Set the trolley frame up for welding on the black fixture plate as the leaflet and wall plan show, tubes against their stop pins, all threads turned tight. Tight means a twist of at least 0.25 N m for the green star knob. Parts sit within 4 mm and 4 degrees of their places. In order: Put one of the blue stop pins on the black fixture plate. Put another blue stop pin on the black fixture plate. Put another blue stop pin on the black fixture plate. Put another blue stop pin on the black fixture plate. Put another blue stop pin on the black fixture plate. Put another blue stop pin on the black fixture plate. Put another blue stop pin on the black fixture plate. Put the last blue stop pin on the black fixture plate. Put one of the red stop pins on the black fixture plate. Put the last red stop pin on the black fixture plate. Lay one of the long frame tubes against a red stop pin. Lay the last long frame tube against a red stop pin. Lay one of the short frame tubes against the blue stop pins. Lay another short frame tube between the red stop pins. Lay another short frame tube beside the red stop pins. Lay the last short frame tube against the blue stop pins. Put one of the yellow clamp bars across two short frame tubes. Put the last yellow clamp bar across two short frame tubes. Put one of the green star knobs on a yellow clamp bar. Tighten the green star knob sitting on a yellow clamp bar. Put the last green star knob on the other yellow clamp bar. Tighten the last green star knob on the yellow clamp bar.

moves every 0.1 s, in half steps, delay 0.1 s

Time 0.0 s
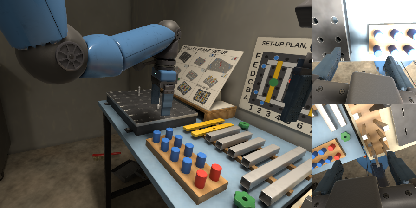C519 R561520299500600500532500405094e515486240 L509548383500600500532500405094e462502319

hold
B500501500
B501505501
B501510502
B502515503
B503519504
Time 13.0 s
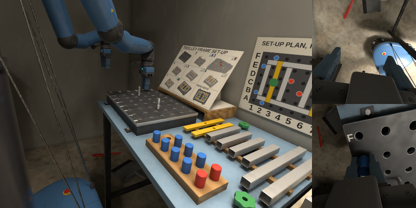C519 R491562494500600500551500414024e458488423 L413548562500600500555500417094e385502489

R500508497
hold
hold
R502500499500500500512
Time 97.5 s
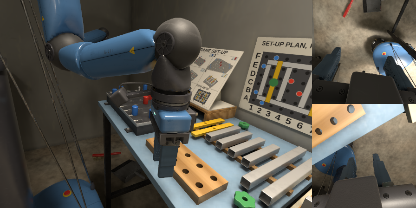C519 R515554321501600500522499403037e450507364 L409548559500600499560499420094e386502483

B511450549
B513446554
B513445556
B512447554
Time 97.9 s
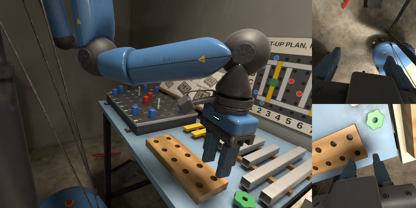C519 R542555324500600500536500407037e467507359 L404547545500600500570500429094e390502471

B511451550
B510459543
B507469533
B504480522
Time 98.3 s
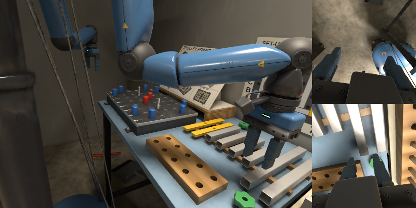C519 R568555334500600500549500413037e490507357 L400547532500600500580500440094e396502455

B502491509
hold
hold
hold
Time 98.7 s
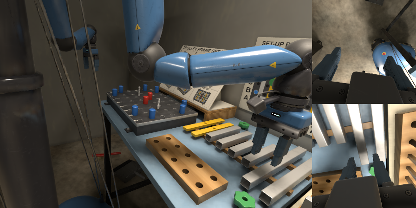C519 R573555336500600500551500414037e496507357 L399548530500600500582500442094e399502451

hold
hold
hold
hold
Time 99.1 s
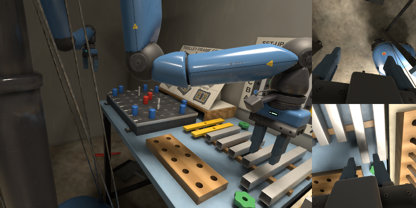C519 R573555336500600500551500414037e496507357 L399548530500600500582500442094e398502452

hold
hold
R515500511
R536504523
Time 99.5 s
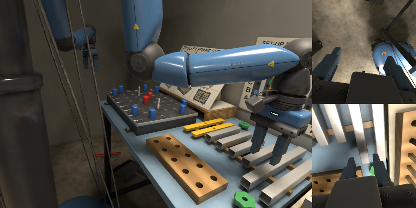C519 R574555337500600500551500414037e497507357 L398548530500600500582500442094e399502452

R560508535
R575512545
R578520550
R571530547
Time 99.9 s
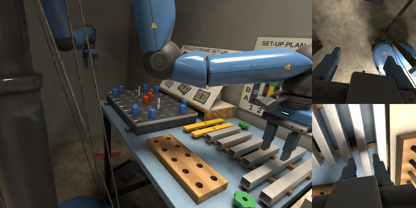C519 R589558346500600500551500414037e510504357 L399548530500600500582500442094e399502452

R555548534
R534562523
R515556511
R504540502
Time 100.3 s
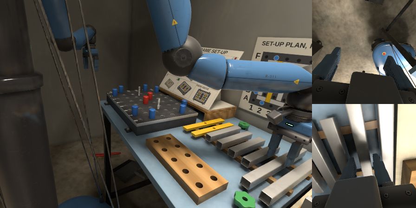C519 R597569352499600500551500414037e518502358 L399548530500600500582500442094e399502452

R499520498
hold
R499500498
R500500500500502500500
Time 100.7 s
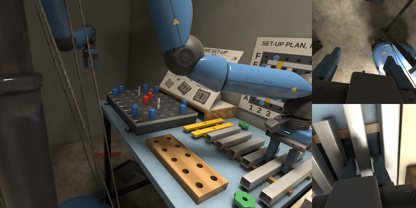C519 R597573352500600500551500414037e519501358 L399548530500600500582500442094e398502452

hold
hold
R499498498500500500477
hold
R500500500
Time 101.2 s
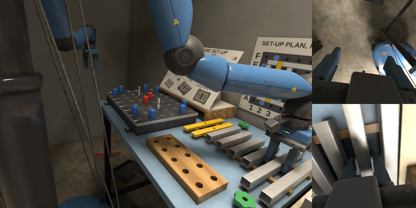C519 R597573352500600500551500414037e519501358 L399548530500600500582500442094e398502452

hold
R500498500
R500484500
R500466500
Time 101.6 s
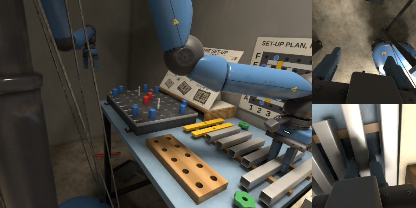C519 R597573352500600500551500414025e519501358 L399548530500600500582500442094e398502452

R501442502
R497422507
R495406516
R492404530
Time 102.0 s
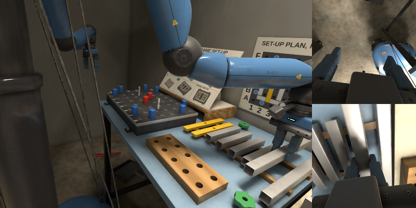C519 R597561353500600500551500414025e518502358 L399548530500600500582500442094e399502452

R488418555
R485438578
R478466592500506500500
R471488600500514500500
